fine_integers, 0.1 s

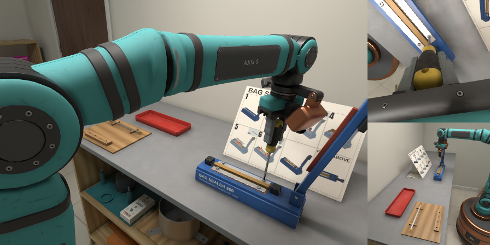R 568 -321 220, 0 1 -100, 73 -68 -1, 31. Base. Camera -42 -281 518, 85 32 -42, 36 -93 2
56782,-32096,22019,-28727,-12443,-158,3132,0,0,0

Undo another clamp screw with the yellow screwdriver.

56838,-32128,21877,-23626,-20479,-97,40,-3,2,0
